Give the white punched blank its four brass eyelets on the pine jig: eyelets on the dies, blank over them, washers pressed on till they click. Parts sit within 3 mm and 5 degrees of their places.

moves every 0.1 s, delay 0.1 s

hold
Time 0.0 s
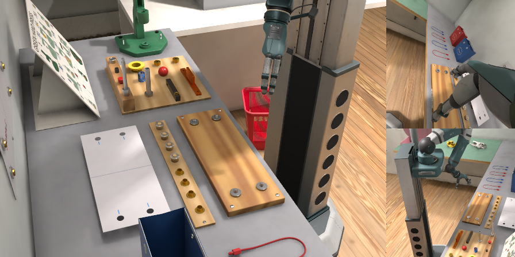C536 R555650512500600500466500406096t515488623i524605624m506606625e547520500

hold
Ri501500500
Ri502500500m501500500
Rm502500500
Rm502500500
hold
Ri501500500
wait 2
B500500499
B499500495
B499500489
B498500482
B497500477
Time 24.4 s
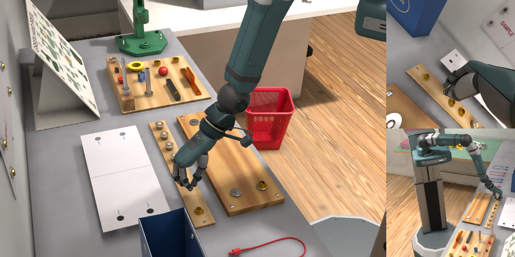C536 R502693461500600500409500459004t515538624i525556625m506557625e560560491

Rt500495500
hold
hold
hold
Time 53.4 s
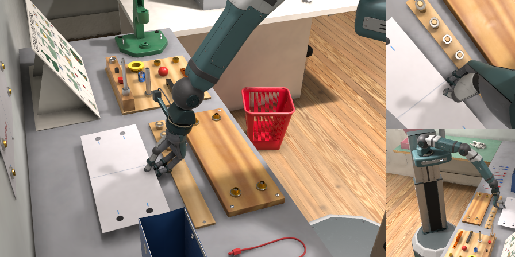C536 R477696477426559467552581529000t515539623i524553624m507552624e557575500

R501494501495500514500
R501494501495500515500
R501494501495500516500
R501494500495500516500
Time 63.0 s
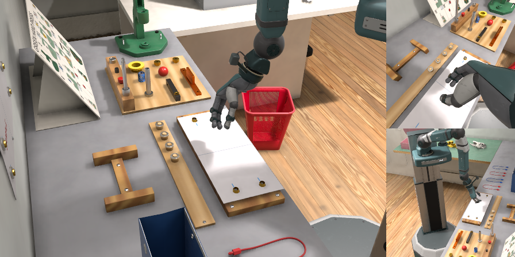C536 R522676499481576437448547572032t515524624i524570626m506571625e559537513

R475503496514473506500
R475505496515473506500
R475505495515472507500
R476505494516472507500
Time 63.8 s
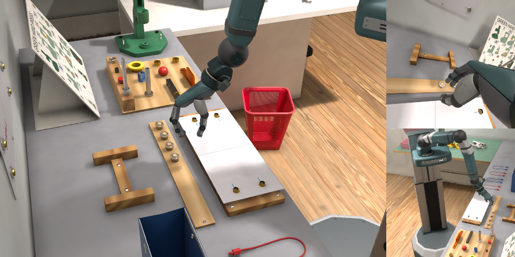C536 R501681496504597475402509518032t515524624i524570626m506571625e557545512

R480507494515476506500
R483508495513480505500
R490516497509487504500
R495522499504494502500
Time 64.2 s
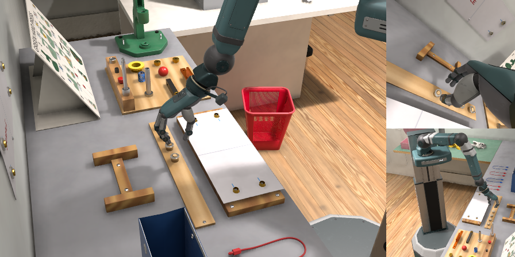C536 R492685495501600498401501485032t515524624i524570626m506571625e555551510

R498517500501498501500
R500507500
R501502500
hold
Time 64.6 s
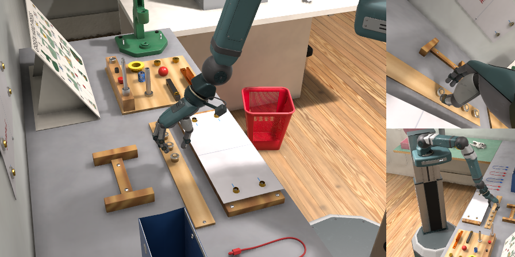C536 R492691495500600500402500482032t515524624i524570626m506571625e554558510

hold
hold
R500509500
R500518500
R500519501
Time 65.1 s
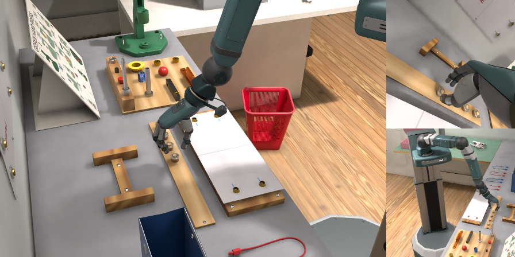C536 R492692495500600500402500482032t515524624i524570626m506571625e554559510

R500513501
R501506500
hold
R500500500
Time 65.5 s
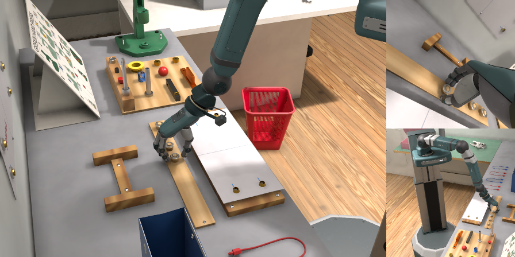C536 R492699495500600500402500482032t515524624i524570626m506571625e554565510

Rt500504500i500494500m500495500
hold
Ri500494500m500495500
Rt500503501i500494500m500494500
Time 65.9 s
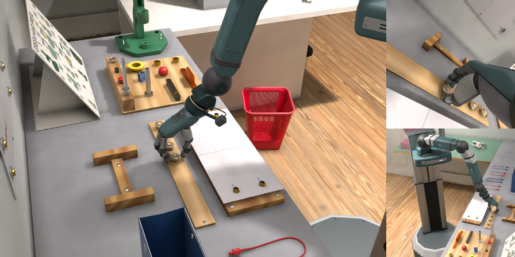C536 R492699495500600500402500482024t516527624i524565626m506566626e554565510

Rt500503501i500494500m500495500
Rt500504500i500499500m500494500
Rt500503499i499497499m500498499
Rt500506498i499495498m500497498
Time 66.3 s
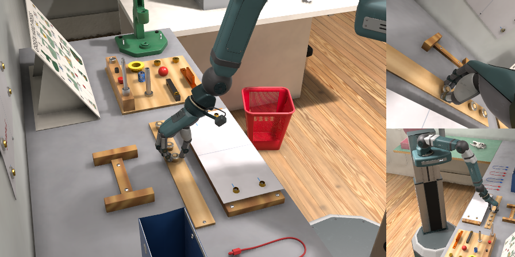C536 R492698495500600500402500482019t516528625i525562626m506562626e554565510

Rt500505498m500498498
Rt500504499i499496499
hold
hold
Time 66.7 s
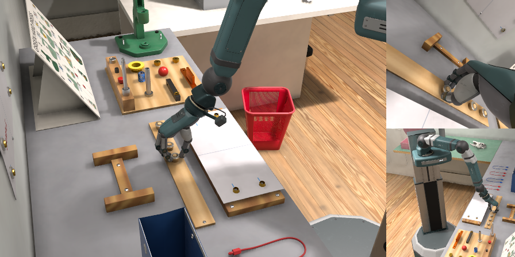C536 R492699495500600500402500482019t515529624i524562626m506563625e554565510

R500493500
R501485500i499495499
R507475497500499500500t500505499
R515471492500497500500
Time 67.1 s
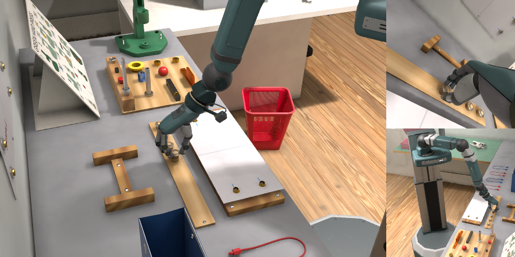C536 R492694494500600500402500482019t515528624i524561626m506562625e554562510

R527478485500496500500
R538488479500494500500
R543495476500493500500
R544499475500492499500
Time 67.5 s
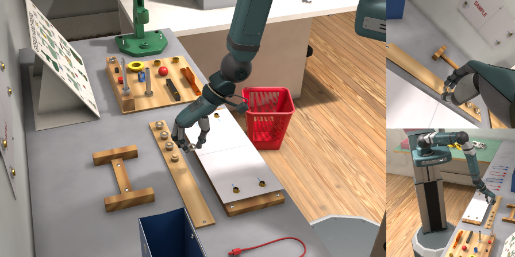C536 R505686487499600500403499475018t515528624i524561626m506562625e557550506

R544500475500492499500
R544500475500492500500
R544500475500491500500
R544501475500491499500
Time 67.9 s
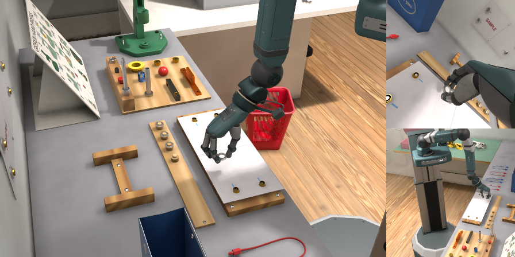C536 R526686476499600500408499461018t515528624i524561626m506562625e561546494

R543501475500491499500
R541501476500491500500
R533503481500492500500
R523505487500495500500
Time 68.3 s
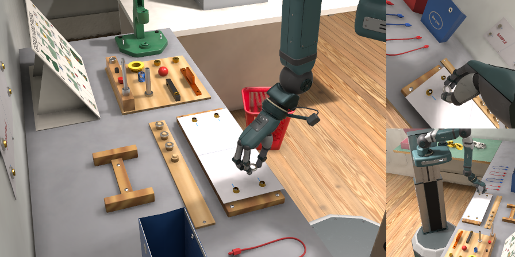C536 R542686467499600500413500451018t515528624i524561626m506562625e565545486

R512504492500497500500
R505503496
hold
hold
